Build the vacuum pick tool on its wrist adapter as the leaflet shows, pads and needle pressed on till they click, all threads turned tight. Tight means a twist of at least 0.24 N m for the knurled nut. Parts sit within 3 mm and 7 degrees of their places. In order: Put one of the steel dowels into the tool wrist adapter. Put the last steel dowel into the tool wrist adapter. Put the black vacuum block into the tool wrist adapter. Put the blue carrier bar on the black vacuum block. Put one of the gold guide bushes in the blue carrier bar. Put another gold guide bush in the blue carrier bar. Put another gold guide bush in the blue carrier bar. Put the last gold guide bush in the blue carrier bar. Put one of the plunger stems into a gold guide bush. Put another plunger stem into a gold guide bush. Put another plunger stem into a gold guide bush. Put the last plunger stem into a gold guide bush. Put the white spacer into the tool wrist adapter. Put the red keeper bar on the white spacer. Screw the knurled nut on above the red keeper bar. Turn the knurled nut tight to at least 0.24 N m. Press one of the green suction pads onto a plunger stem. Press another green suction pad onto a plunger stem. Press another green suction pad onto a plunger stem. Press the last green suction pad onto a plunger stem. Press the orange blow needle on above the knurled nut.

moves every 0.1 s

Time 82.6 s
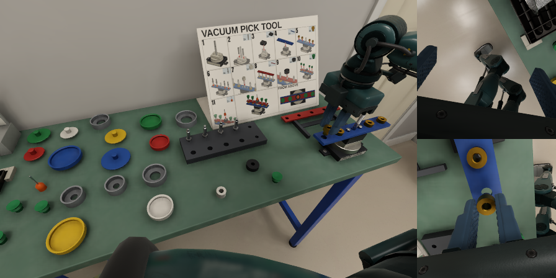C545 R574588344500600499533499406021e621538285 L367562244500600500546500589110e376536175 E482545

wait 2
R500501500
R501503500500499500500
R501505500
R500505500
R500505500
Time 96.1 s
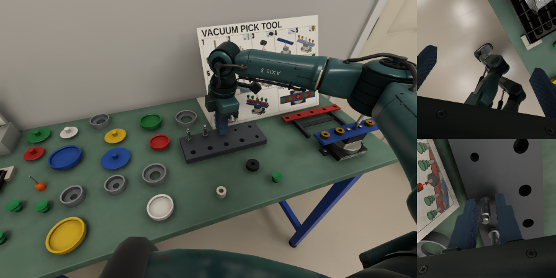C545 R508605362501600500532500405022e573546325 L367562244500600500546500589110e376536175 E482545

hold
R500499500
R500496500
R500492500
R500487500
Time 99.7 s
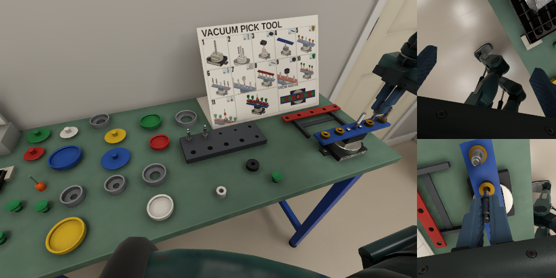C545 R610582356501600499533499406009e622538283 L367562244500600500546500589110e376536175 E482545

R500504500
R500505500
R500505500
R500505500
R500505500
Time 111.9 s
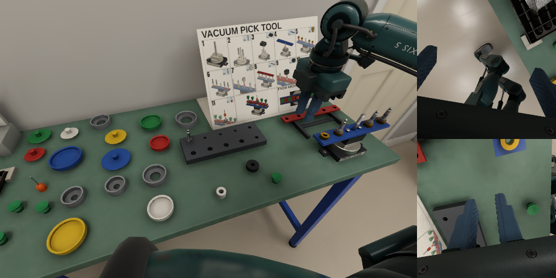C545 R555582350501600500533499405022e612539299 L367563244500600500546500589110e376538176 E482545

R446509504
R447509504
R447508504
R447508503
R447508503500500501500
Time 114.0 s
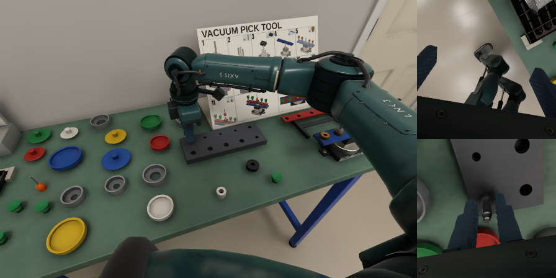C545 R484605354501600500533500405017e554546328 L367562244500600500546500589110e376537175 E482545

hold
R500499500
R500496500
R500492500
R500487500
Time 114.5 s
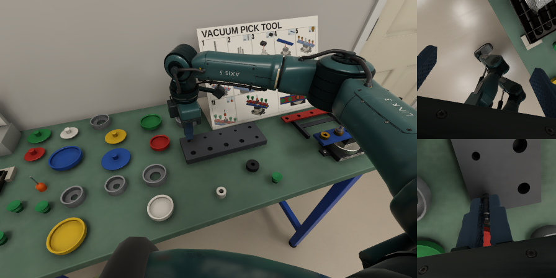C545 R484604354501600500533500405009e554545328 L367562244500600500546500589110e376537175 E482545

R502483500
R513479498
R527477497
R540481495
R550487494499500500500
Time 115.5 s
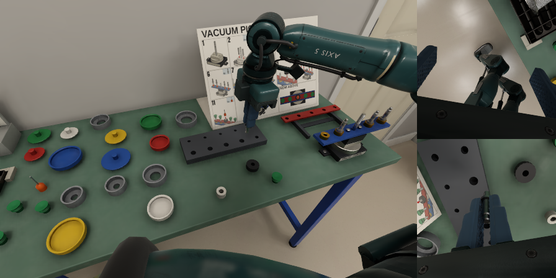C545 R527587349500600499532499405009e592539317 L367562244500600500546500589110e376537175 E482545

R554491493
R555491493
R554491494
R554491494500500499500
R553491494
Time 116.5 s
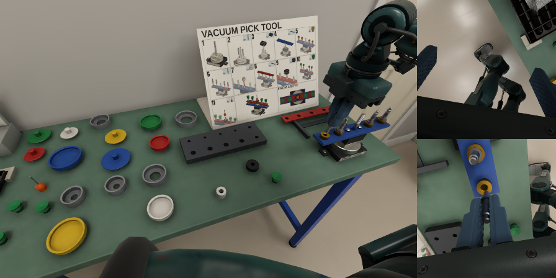C545 R574582343500600499532499405009e621538286 L367562244500600500546500589110e376537175 E482545

R502501500
hold
R500500500
hold
R500502502
R500504503
R499505502
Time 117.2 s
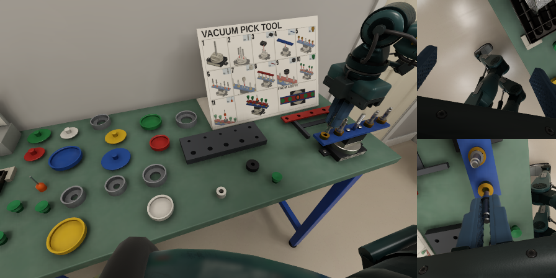C545 R574583344501600499532499405009e620538286 L367562244500600500546500589110e376537175 E482545

R499504501
R500505500
R500505500
R500505500
R500506500
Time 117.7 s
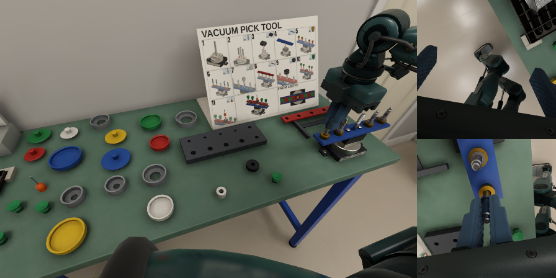C545 R574585344501600499532499405009e620538286 L367562244500600500546500589110e376537175 E482545

R500506500
R500505500
R500505500
R500505500
R500505500
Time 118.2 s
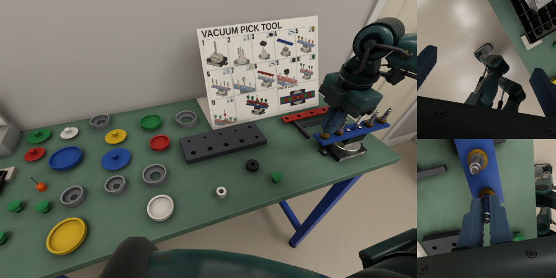C545 R574589344501600499533499405009e621539286 L367562244500600500546500589110e376537175 E482545

R500505500
R500503500
hold
hold
R500500500500500500523
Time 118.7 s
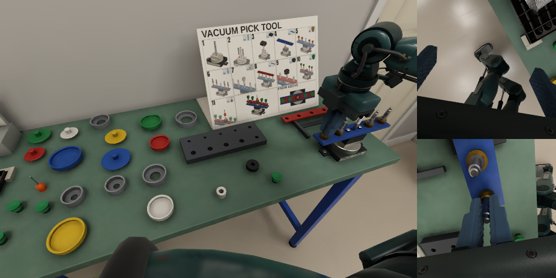C545 R574590344501600499533499405009e621539285 L367562244500600500546500589110e376537175 E482545

hold
hold
hold
hold
hold
R500497500
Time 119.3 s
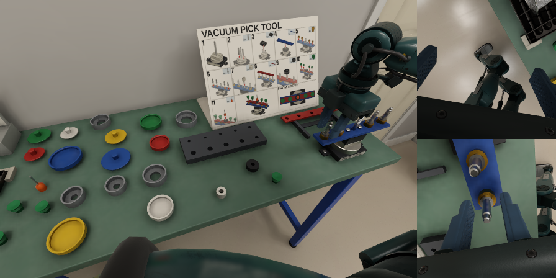C545 R574590344501600499533499405032e621539285 L367562244500600500546500589110e376537175 E482545

R500491500
R500483500
R500476500
R492479496
R477489489
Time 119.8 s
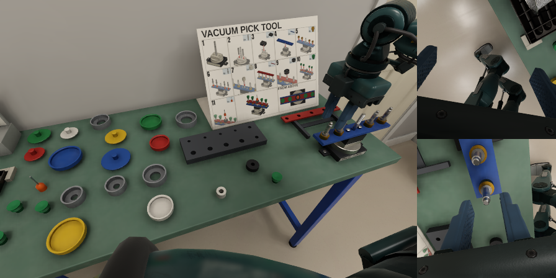C545 R574582344500600499532499405032e620538286 L367562244500600500546500589110e376537175 E482545

R464501484
R457509481
R453514480
R453516479
R454516479500500501500
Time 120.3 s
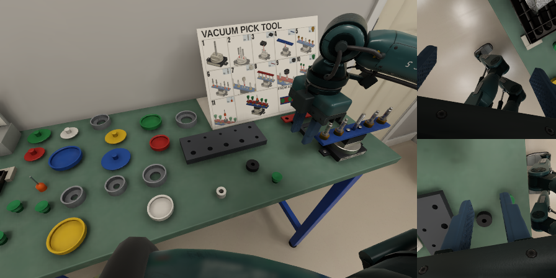C545 R550586333501600499532499405032e614540296 L367562244500600500546500589110e376537175 E482545

R454515480e480497526 Le501500500
R454515480e475495529
R454514479 Le501498500
R454515479
R454515480
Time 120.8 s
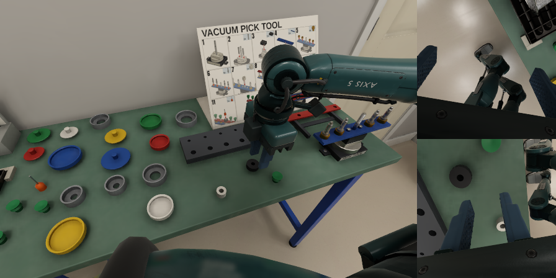C545 R525593322501600500532500405032e599540312 L367562244500600500546500589110e376536175 E482545

R457516481
R461515483
R471513487
R483511492
R493508497
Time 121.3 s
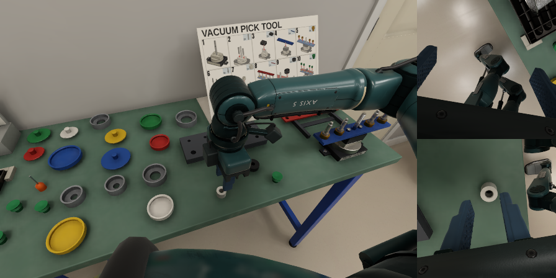C545 R507601314501600500532500405032e582545322 L367562244500600500546500589110e376536175 E482545

R498504499
hold
hold
hold
R500504500500501500500
R500510499
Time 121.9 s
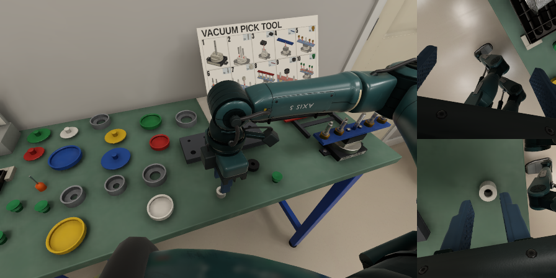C545 R506602314500600500532500405032e581546322 L367562244500600500546500589110e376536175 E482545

R500517499
R500522499500500499500
R500518500
R500512500
R500506500
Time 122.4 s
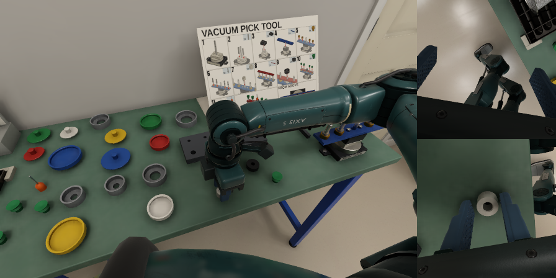C545 R506612313501600500532499405032e580550322 L367562244500600500546500589110e376536175 E482545

hold
hold
hold
R500496500
R500492500
R500487500
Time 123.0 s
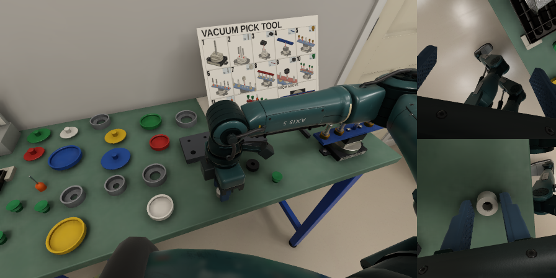C545 R506611313501600500532499405032e580549322 L367562244500600500546500589110e376536175 E482545

R500482500
R500478500
R500478500500500501500e502486501
hold
R500499500
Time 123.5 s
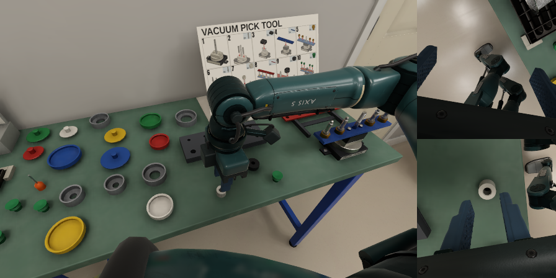C545 R506600313500600500532500405032e581543322 L367561244500600500546500589110e376536176 E482545

R500502501
hold
hold
hold
R500506499
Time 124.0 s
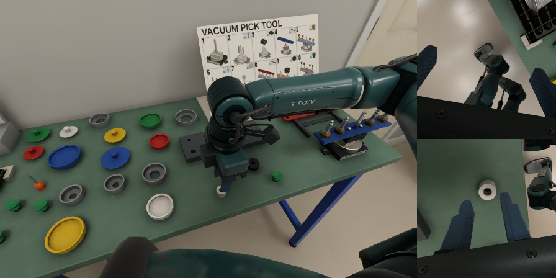C545 R506601314500600500532500405032e581544322 L367561244500600500546500589110e376536176 E482545

R500512499499500499500
R500519499
R500523500
R500519500
R500512500
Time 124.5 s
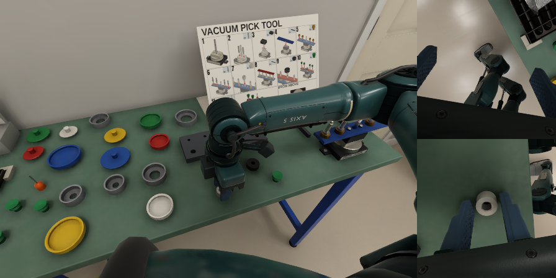C545 R506611313501600499532499405032e580548322 L367561244500600500546500589110e376536176 E482545

R500506500
hold
hold
hold
R500496500
R500492500
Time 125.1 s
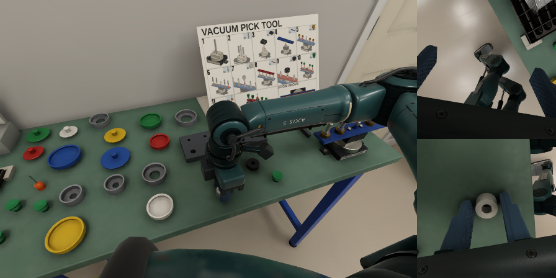C545 R506611313501600499532499405032e580549322 L367561244500600500546500589110e376536176 E482545

R500487500
R500482500
R500478500
R500478500501499500500
hold
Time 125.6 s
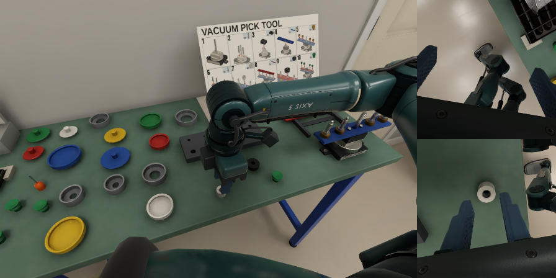C545 R506602313501600499532499405032e581544322 L367561244500600500546500589110e376536176 E482545

R500499500500500500500
hold
hold
hold
R500505500
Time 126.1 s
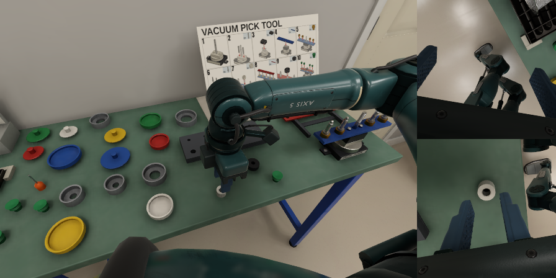C545 R506601313501600500532500405032e581544322 L367561244500600500546500589110e376536176 E482545

R500511500
R500518500
R500523500
R500519500
R500512500
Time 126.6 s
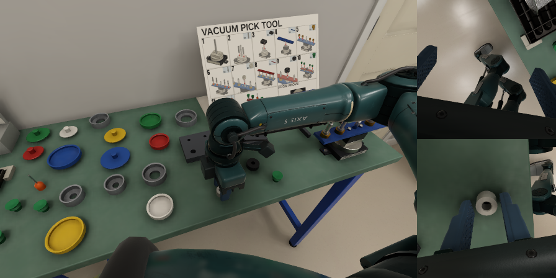C545 R506611313501600500532499405032e580549322 L367561244500600500546500589110e376536176 E482545

R500506500
hold
hold
hold
R500496500
R500492500
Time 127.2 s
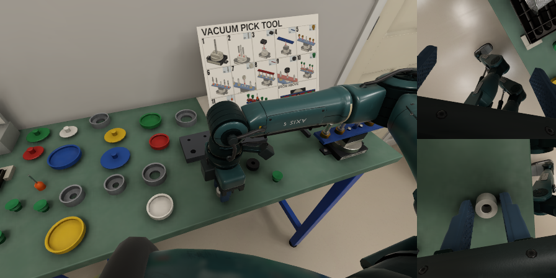C545 R506611313501600500532499405032e580549322 L367561244500600500546500589110e376536176 E482545

R500486500
R500482500
R500478500500501500500
R500478500e501487501
Re501490501
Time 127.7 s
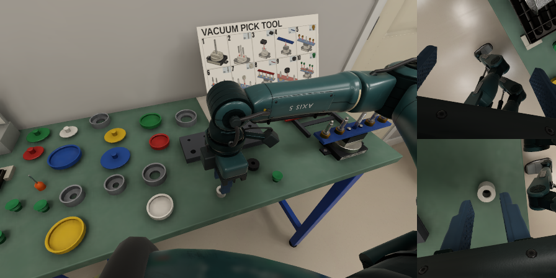C545 R506602313501600500532500405032e581544322 L367561244500600500546500589110e376535175 E482545

R500499500
R500502500
hold
hold
hold
hold
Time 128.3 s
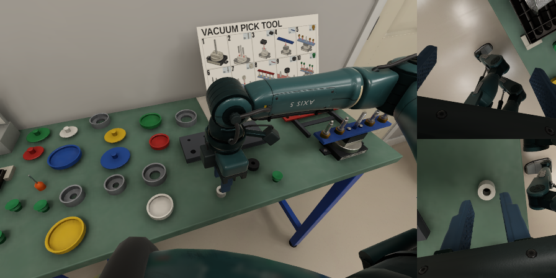C545 R506601313501600500532500405032e581544322 L367561244500600500546500589110e376536176 E482545

R500506500
R500512500
R500519500
R499522501500499501500
R499519500
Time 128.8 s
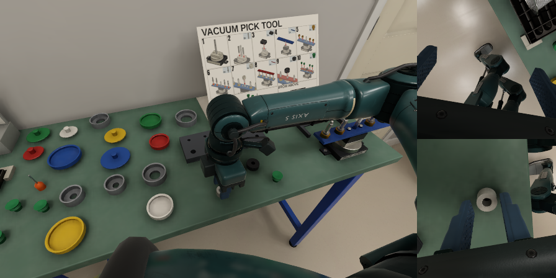C545 R506608313500600499532499405032e581548322 L367561244500600500546500589110e376536176 E482545

R500512500
R500506500
hold
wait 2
R501499500500500500468
hold
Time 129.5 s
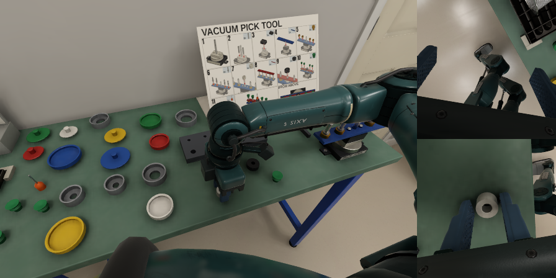C545 R506612313500600500532500405031e581549322 L367561244500600500546500589110e376536176 E482545

hold
R500499500
R500495499
R501489500
R504478502
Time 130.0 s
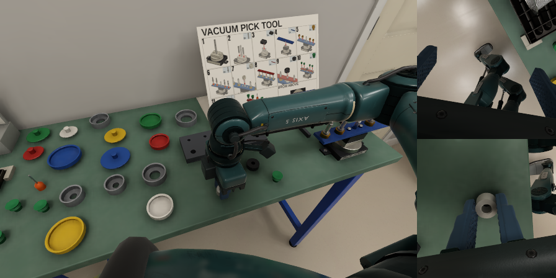C545 R506609313500600500532500405023e581548322 L367561244500600500546500589110e376536176 E482545

R509468504
R520464508
R531465513
R540470516
R544475518
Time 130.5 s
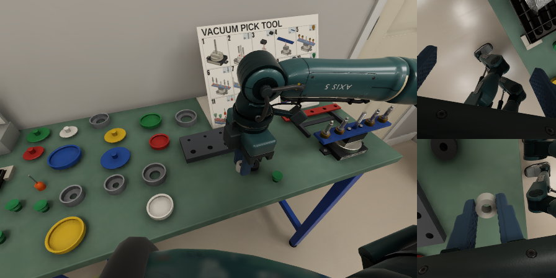C545 R519591319500600500532500405023e595540315 L367561244500600500546500589110e376536176 E482545

R546480519e536489470
R547484519
R547486520
R548488521
R548488520500501499500
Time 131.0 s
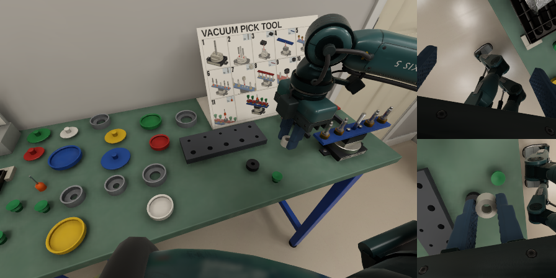C545 R542583328500600499532499405023e613537298 L367562244500600500546500589110e376536175 E482545

R548487520
R548487520
R548487520
R548487520
R548487521
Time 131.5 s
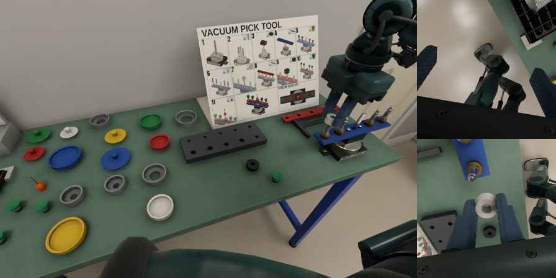C545 R569576340500600499532499405023e620537286 L367562244500600500546500589110e376536175 E482545

R548489520
R547492520
R543500518
R535508515
R521512510
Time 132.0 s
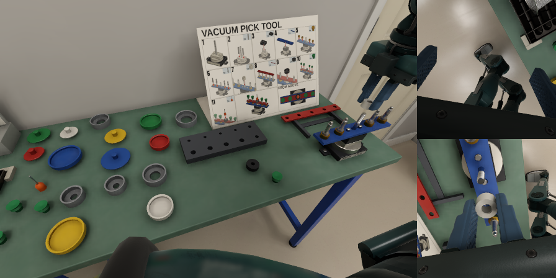C545 R594573350500600499532499405023e622537283 L367562244500600500546500589110e376536175 E482545

R508513504
R502508501
R500502500
hold
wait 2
R500502501
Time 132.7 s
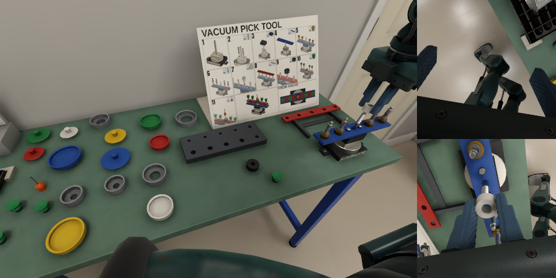C545 R598577352500600499532499405023e622537282 L367562244500600500546500589110e376536175 E482545

R500504501
R500504501500499499500
R500504501
R499505500
R499505500
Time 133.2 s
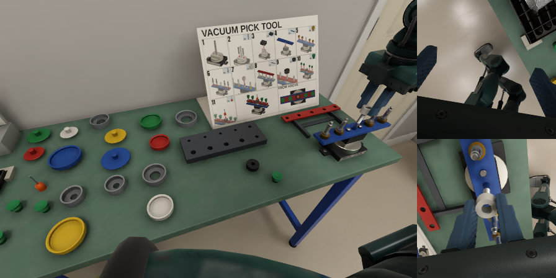C545 R598579352501600499532499405023e622538282 L367562244500600500546500589110e376536175 E482545

R500505500
R501505500
R500503500
R500501500
hold
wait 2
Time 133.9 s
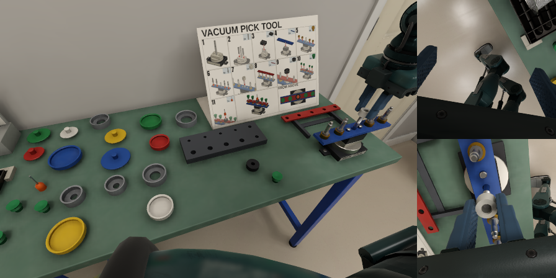C545 R598581352501600499532499405023e622538282 L367562244500600500546500589110e376536175 E482545

R500505500
R500510500
R500514500501501501500
R500517500
R500518500
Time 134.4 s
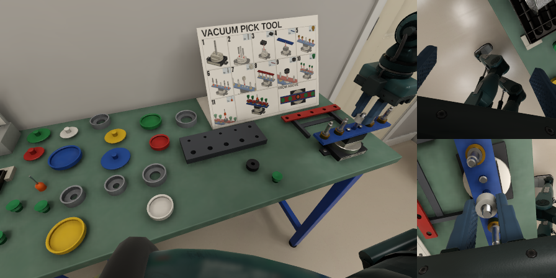C545 R598586352500600500532500405023e623538281 L367562244500600500546500589110e376536175 E482545

R500517500
R500513500
R500508500
R500503500
R500501500
hold
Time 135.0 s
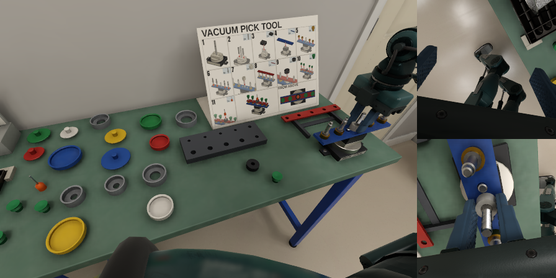C545 R598593352500600500532500405023e623538281 L367562244500600500546500589110e376536175 E482545

hold
R500501500500500500519
hold
hold
hold
hold
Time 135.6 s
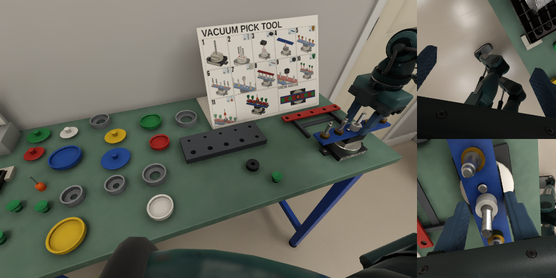C545 R598593352500600500532500405042e623538281 L367562244500600500546500589110e376536175 E482545

hold
R500499500
R500497500
R500493500
R500488500
R499479502
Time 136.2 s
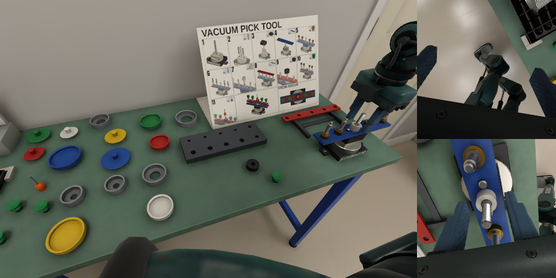C545 R598589352500600500532500405042e623538281 L367562244500600500546500589110e376536175 E482545

R498467506
R495466517
R491478533e482495534 Le501500500
R487495545e475494542 Le501500500
R487512549e471499541
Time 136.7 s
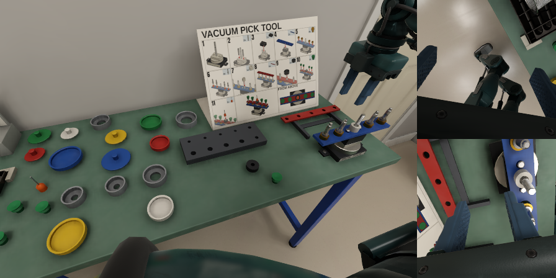C545 R593579368500600500531500405042e616537294 L367563244500600500546500589110e376536175 E482545

R487525547500500500500e469503538
R488532544
R490535538
R493538528
R496533518
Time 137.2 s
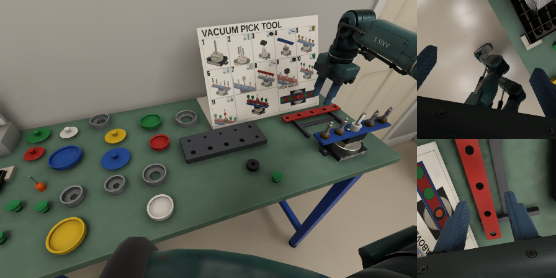C545 R588594386500600499531499405042e599540312 L367562244500600500546500589110e376537175 E482545

R498525509
R500515503
hold
hold
hold
hold
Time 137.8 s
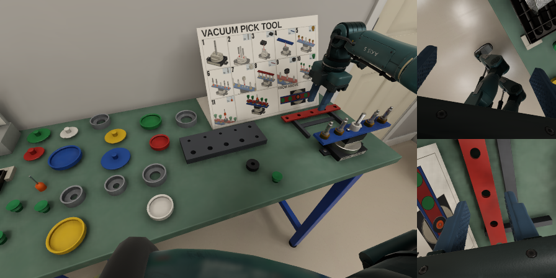C545 R588601389500600500532500405042e596543314 L367562244500600500546500589110e376537176 E482545

R499505500
R499510501
R499516501
R500520500
R500517500
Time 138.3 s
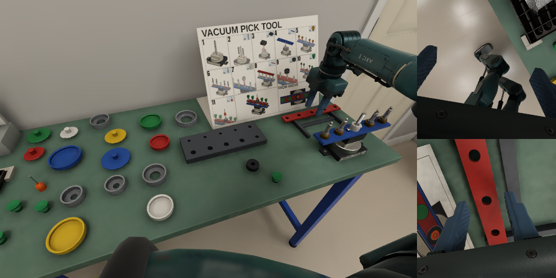C545 R588608389500600500532500405042e595545314 L367562244500600500546500589110e376537176 E482545

R499512500
R499505500
hold
hold
R500500500500500500460
R500500500500500500460
